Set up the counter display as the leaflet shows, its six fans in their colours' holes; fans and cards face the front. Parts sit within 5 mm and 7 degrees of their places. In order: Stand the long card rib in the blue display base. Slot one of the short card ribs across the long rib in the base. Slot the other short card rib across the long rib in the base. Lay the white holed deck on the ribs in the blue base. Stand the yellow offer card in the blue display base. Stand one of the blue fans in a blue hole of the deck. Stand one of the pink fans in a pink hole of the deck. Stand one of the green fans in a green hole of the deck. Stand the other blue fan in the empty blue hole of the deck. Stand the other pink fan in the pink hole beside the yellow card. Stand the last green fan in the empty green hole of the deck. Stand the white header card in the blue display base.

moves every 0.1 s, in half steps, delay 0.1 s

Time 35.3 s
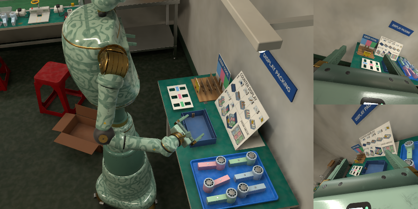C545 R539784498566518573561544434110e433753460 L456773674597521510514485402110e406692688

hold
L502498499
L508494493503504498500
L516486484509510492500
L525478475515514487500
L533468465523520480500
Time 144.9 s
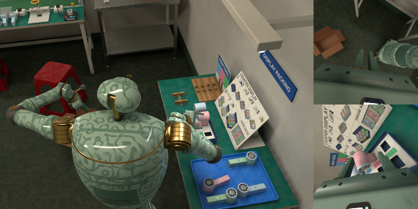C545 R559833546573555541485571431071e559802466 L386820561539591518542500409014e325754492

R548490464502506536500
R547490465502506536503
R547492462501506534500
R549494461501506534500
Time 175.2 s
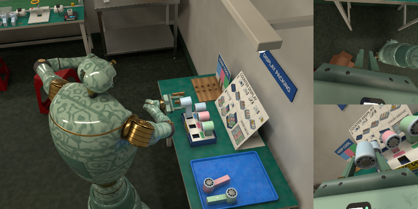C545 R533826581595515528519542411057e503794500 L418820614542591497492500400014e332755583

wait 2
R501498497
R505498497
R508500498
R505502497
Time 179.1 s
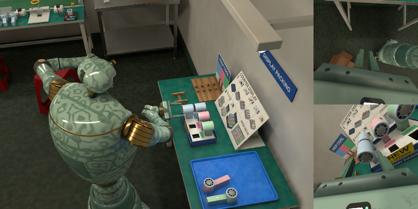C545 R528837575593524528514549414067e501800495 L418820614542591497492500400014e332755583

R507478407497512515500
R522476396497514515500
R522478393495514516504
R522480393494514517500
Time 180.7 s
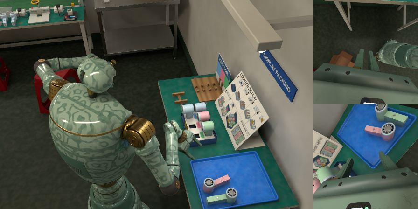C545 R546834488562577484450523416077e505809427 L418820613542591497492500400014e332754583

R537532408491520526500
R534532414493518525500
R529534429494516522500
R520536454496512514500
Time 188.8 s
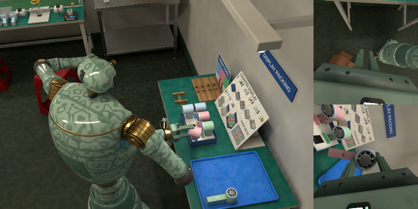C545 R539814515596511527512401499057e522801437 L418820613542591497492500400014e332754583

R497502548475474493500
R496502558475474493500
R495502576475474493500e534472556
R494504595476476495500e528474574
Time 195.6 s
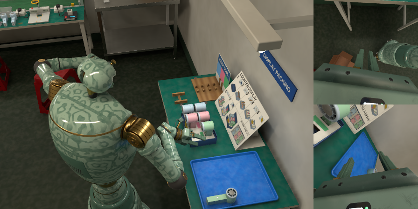C545 R552827503589545497543414474074e513807433 L418820613542591497492500400014e332754583

R524498452515528514500
R523500455515528514500
R521502456515530514500
R519502457515530514500
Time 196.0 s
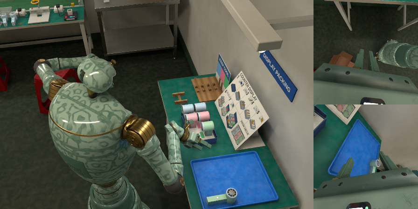C545 R557827492581557484545423454077e509808429 L418820613542591497492500400014e332754583

R520504459515528514500
R521506460515528514500
R521506460515528514500
R521508463515528514500
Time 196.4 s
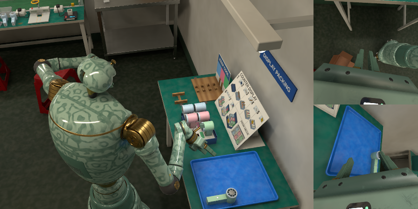C545 R562828483569568475541435436077e504810430 L418820613542591497492500400014e332754583

R520510466515530514500
R519510469515528514500
R520510466515528514500
R520510466515528514500
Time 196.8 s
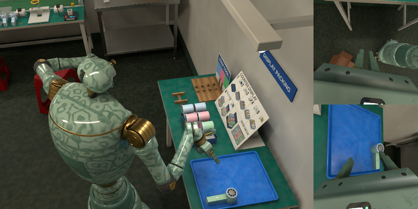C545 R566830475554579470532448421077e500813434 L418820613542591497492500400014e332754583

R519510469515528514500
R519510469515528514500
R519510469515528514500
R520512470515528514500
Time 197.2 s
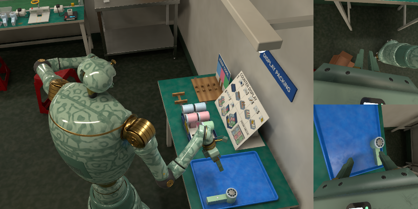C545 R571833468537588470518462409077e500814442 L418820613542591497492500400014e332754583

R520510470515528514500
R520510470515528514500
R520510470515530514500
R520508470514530513500
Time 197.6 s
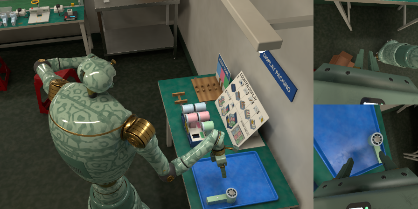C545 R575836461520595475501474403077e503813450 L418820613542591497492500400014e332754583

R518508471514528513500
R520508470515528514500
R521508472515528514500
R521508472515528514500
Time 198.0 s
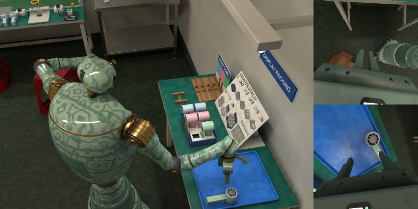C545 R580838455504599484482485403077e510810456 L418820613542591497492500400014e332754583

R521508472515528514500
R521508472515528514500
R521508472515528514500
R522508474516528512500
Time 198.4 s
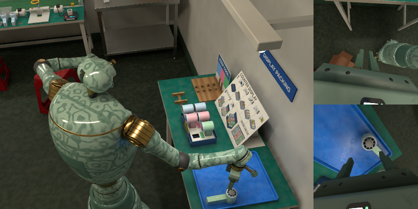C545 R584840449490599497462493408077e520804457 L418820613542591497492500400014e332754583

R520506475516528512500
R517510477514526513500
R513518483514524513500
R508526491510520510500
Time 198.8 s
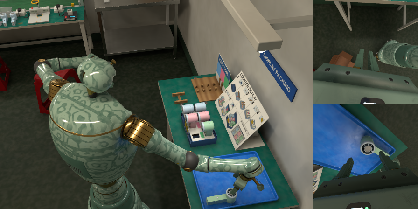C545 R589842443480597512443498418077e529796452 L418820613542591497492500400014e332754583

R501530497506514506500
R498520501
R498506501502502499500
hold
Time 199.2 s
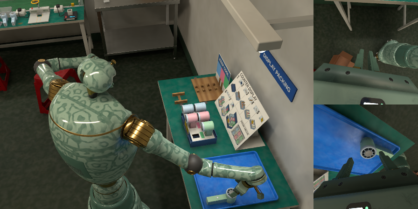C545 R589848442476595520435499424077e532794447 L418820613542591497492500400014e332754583

R500500500500500500500
hold
hold
hold
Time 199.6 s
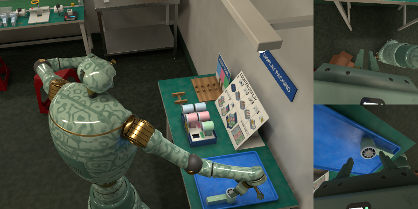C545 R589848442476595520435500424077e532794446 L418820613542591497492500400014e332754583

R491514496500502500500
R484532493500502500495
R485540497
R486538503500502500494
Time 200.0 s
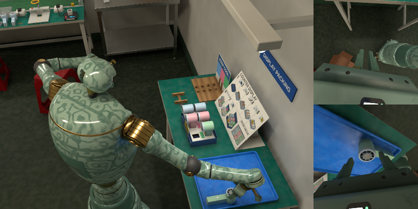C545 R587853441477595520434499425072e530796445 L418820613542591497492500400014e332754583

R490534506
R491530505500500500500
R495518503
hold
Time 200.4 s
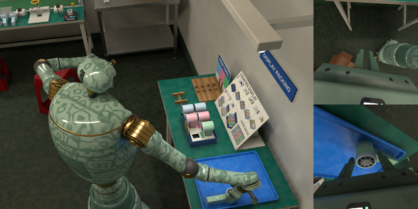C545 R585860443476595520433499425069e528798444 L418820613542591497492500400014e332754583

hold
R500498500500500500482
hold
hold
hold
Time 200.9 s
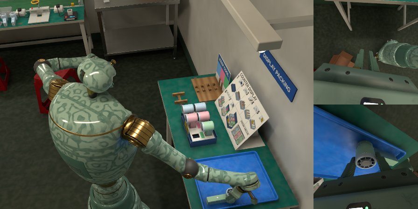C545 R585860443476595520433499425057e527798444 L418820613542591497492500400014e332754583

hold
R500500500500500500490
hold
hold
Re499502489
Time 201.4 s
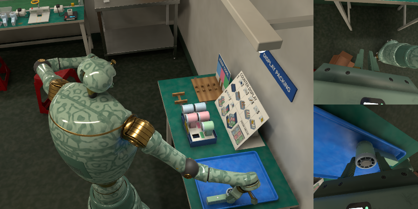C545 R585860443476595520433499425057e528798444 L418820613542591497492500400014e332754583

R500498500e495500471
Re495496459
Re498492455
Re500488452
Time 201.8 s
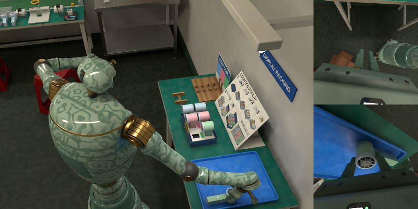C545 R585860443476595520433499425057e527798438 L418820613542591497492500400014e332754583

R500498500e503484452
Re505478456
R500486500e502480460
R499464498501500497500e494488464
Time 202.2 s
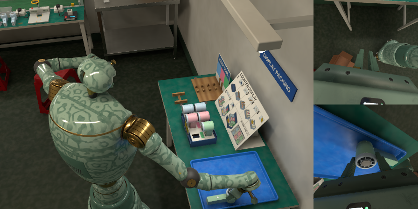C545 R585860443476595520433499426057e527794428 L418820613542591497492500400014e332754583

R497440502502498495500e485496465
R494420510503500494500
R489418529502500492500
R481430556503500489500
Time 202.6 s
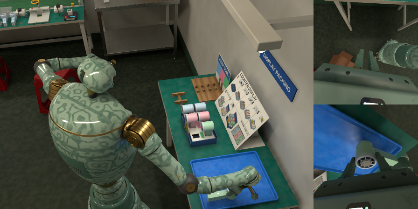C545 R585849444480596521433503426057e524793420 L418820613542591497492500400014e332754583

R473448578504500486500
R469464591506500485500
R467474597506500485500
R468478598506500485500
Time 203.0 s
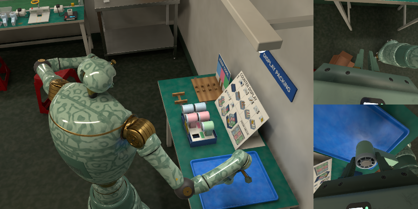C545 R579837460491597523434511426057e520794416 L418820613542591497492500400014e332754583

R468478598504500486500
R468476598504500486500
R468476598505500484500e499520535
R467476597505502481500e494524542
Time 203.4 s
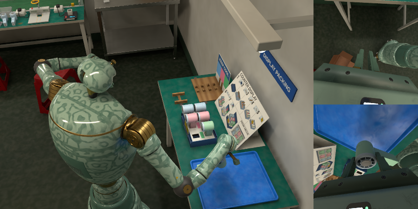C545 R572832481502597525436520426057e520797421 L418820613542591497492500400014e332754583

R466476595506502478500e493524545
R464476594507500475500e491526549
R463478592508500473500e485528550
R464478582508500470500e477526545
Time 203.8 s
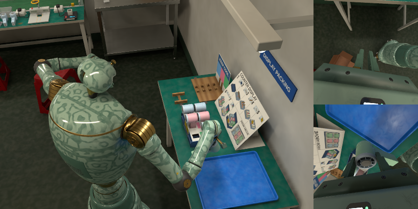C545 R565827503518594528440534428057e518803431 L418820613542591497492500400014e332755583

R465480572509500467500
R469484559508502466500
R471488546508502466500
R474488535508500466500e471518505
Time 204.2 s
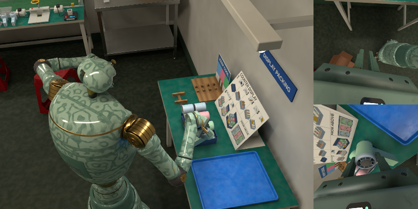C545 R557823520542585533450552430057e513808440 L418820614542591497492500400014e332754583

R478490526508500466500e468516500
R479490519508502466500
R480490514506502467500
R481492511506500467500
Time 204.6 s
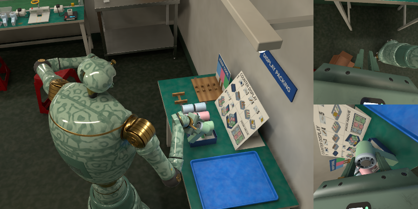C545 R552821526563568538466567434057e506811440 L418820614542591497492500400014e332754583

R481492511508500466500
R478492510508502466500
R478492510507502464500
R478490510507500464500
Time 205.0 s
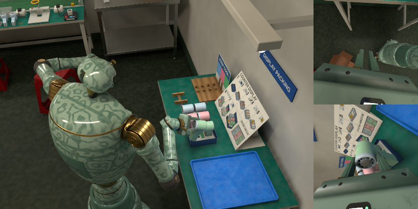C545 R547820529578548540484577439057e504812437 L418820613542591497492500400014e332754583

R478490510508500466500
R478490510508502466500
R480498514507502468500
R486514520505500476500
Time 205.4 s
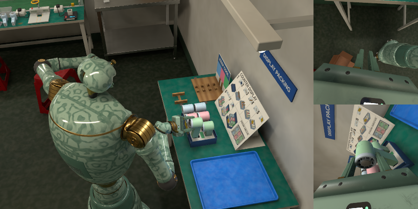C545 R542818532588522542506582443057e502813437 L418820613542591497492500400014e332754583

R494526522503500485500
R502534520
R503530514
R501514506
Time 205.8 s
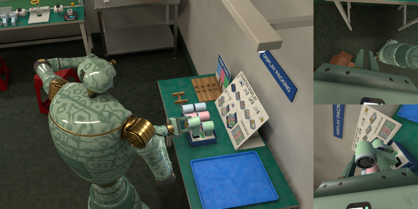C545 R540823536590510542516582446057e500814441 L418820614542591497492500400014e332754583

hold
hold
hold
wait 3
R503500501501500497500
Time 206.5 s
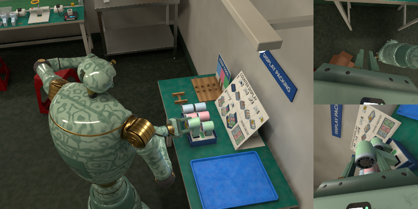C545 R541825537590510542516582445057e500814442 L418820614542591497492500400014e332754583

R503502501
R501506502
R500506500
R499506498
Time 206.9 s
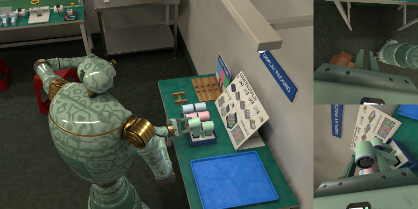C545 R541826537590509542517582446057e500814443 L418820613542591497492500400014e332754583

R499506498
R499506498
R499506498
R499508498498500501500
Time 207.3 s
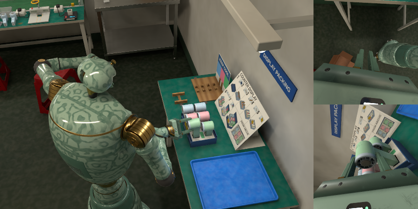C545 R541828537590509542517582446057e500814443 L418820613542591497492500400014e332754583

R500508500
R500504500498500501500
hold
hold
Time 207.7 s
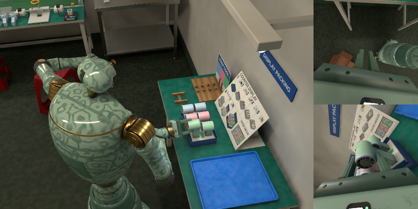C545 R541829537590511542516582445057e500815443 L418820613542591497492500400014e332754583

hold
hold
R502498499
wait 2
R499498498
hold
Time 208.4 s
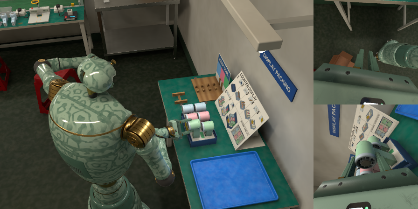C545 R541829537590511542516582444057e500814443 L418820613542591497492500400014e332754583

hold
R504508503497500502500
R507520508492500507500
R508528509492500507500
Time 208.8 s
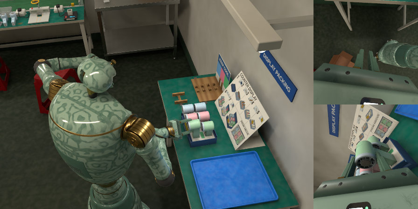C545 R541830537590512542515581444057e500814443 L418820613542591497492500400014e332754583

R507530508494500506500
R503530505496500505500
R502530503496500505500
R501520502
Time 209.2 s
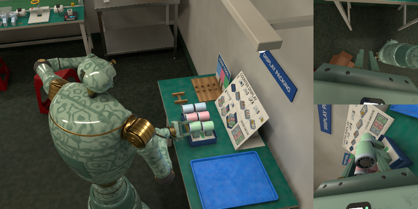C545 R543837539589518541512579439057e499815445 L418820613542591497492500400014e332754583

hold
hold
hold
R501498497499500498510
